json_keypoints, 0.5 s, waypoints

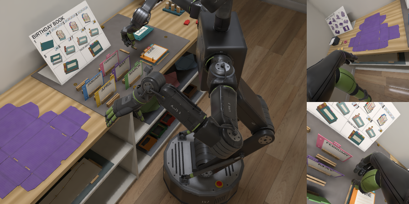R 437 -240 967, -11 2 -99, 78 -62 -10, 15, tips 15 32 124, 21 62 125, 3 62 125, -13 63 122, -27 64 109. L 402 391 1098, 0 0 -100, -100 0 0, 96, tips 15 12 123, 21 -106 124, 4 -106 125, -13 -107 122, -28 -104 102. Base. Camera 274 1145 1990, 2 -69 -73, -100 -2 -2
{"right": {"points": [451.1, -241.9, 1085.9, 423.7, -228.8, 968.5, 451.2, -250.7, 965.0], "thumb": [14.7, 31.8, 124.2], "index": [21.0, 62.1, 125.1], "middle": [3.5, 62.3, 125.3], "ring": [-12.7, 62.5, 121.9], "little": [-27.5, 64.0, 108.9]}, "left": {"points": [402.4, 391.2, 1217.8, 344.4, 390.4, 1097.8, 460.4, 390.9, 1097.8], "thumb": [15.1, 12.0, 123.1], "index": [21.1, -105.7, 124.2], "middle": [4.0, -106.2, 125.3], "ring": [-12.5, -106.9, 121.5], "little": [-28.1, -104.4, 102.2]}, "base": [0.0, 0.0, 0.000]}

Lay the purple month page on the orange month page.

{"right": {"points": [452.4, -189.3, 1065.0, 448.7, -186.4, 943.8, 477.7, -206.4, 947.6], "thumb": [14.7, 31.9, 124.2], "middle": [3.6, 62.1, 125.6], "ring": [-12.3, 63.3, 121.8]}, "left": {"points": [402.4, 391.8, 1217.6, 344.4, 390.9, 1097.6, 460.4, 391.4, 1097.6]}, "base": [0.0, 0.2, 0.000]}
